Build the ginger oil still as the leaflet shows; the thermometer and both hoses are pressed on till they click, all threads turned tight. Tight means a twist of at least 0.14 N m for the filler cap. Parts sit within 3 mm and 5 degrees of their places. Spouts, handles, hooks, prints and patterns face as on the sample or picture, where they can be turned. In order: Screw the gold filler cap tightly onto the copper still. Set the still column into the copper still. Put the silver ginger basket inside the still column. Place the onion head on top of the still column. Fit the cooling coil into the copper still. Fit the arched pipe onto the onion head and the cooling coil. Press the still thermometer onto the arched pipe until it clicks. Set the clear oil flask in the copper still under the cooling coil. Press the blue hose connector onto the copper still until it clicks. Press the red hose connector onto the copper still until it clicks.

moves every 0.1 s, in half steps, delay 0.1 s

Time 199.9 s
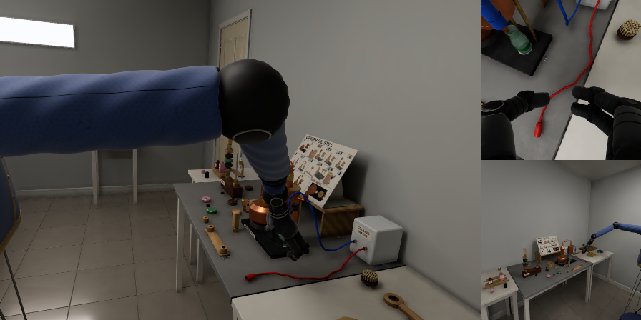C514 R546638492526589536565511425034t500471658i515527660m485528660e500508367

R432534496473514525500
R432534496473514525500
R434532495473514525500
R440530497476514521500
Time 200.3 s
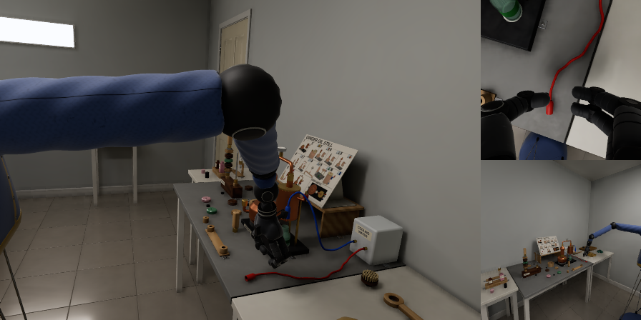C514 R532646490513598516555507417034t500471658i515527660m485528660e499509381

R446526497479512518500
R461520497482508515500
R473514499488506511500
R485506501
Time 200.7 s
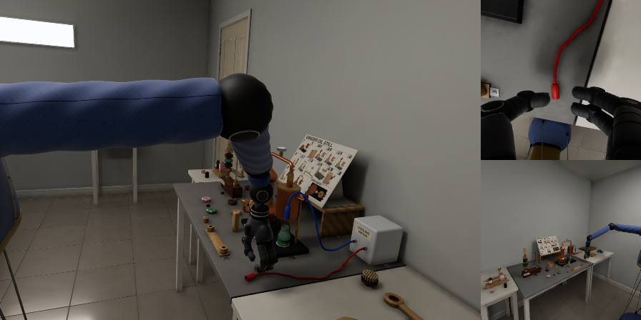C514 R523651488502600502548501412034t500471658i515527660m485528660e497513392

R491500501497500503500
R496498501
hold
hold
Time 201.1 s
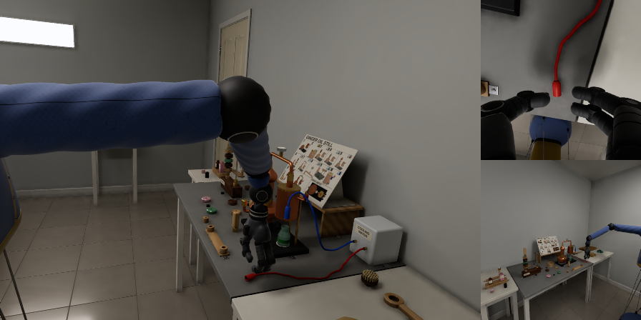C514 R521652488500600500547500412034t500471658i515527660m485528660e497514395

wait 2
R495506503501496498500
R492518506501490498500
R491532508500486500500
R490540509500486500500
